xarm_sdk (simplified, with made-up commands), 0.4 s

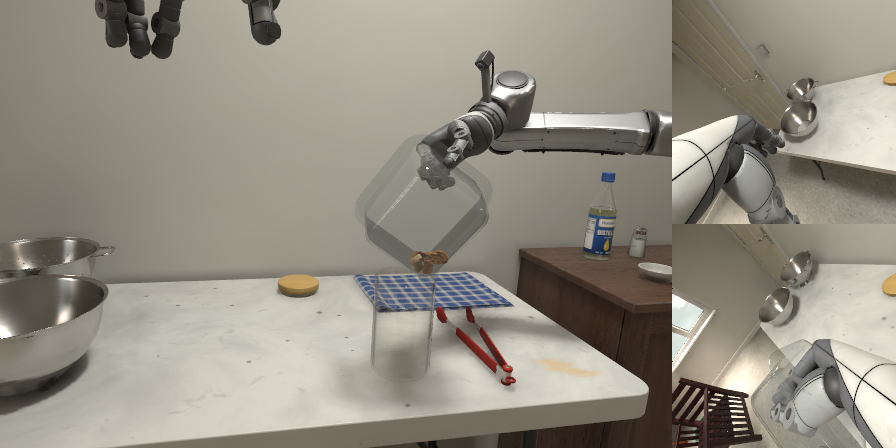R 504 -285 354, -34 89 -29, 85 16 -50, 0, tips 17 39 134, 21 55 136, 6 51 134, -11 51 130. L 528 107 469, 0 0 -100, -100 0 0, 104, tips 9 10 133, 25 -112 135, 6 -113 135, -11 -113 131. Camera 264 336 414, 54 -81 -22, -83 -56 3
right.set_servo_cartesian([504.0, -284.7, 353.9, -120.4, -54.4, 46.2])
right.set_gripper_position(0)
right.move_thumb(16.6, 38.6, 133.8)
right.move_index(21.4, 55.2, 135.8)
right.move_middle(6.4, 50.6, 134.2)
right.move_ring(-10.9, 51.1, 130.1)
left.set_servo_cartesian([528.5, 106.9, 469.0, 179.8, 0.1, -90.0])
left.set_gripper_position(850)
left.move_thumb(8.8, 10.0, 133.1)
left.move_index(24.9, -112.5, 134.8)
left.move_middle(6.5, -112.6, 135.3)
left.move_ring(-11.3, -113.2, 131.3)

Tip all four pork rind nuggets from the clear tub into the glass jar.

right.set_servo_cartesian([506.6, -293.1, 353.1, -112.6, -57.3, 40.2])
right.move_thumb(15.6, 55.6, 127.8)
right.move_index(21.1, 39.9, 129.5)
right.move_middle(6.2, 48.2, 133.0)
right.move_ring(-10.9, 50.9, 130.0)
left.set_servo_cartesian([528.0, 106.8, 469.2, 179.9, 0.0, -90.0])
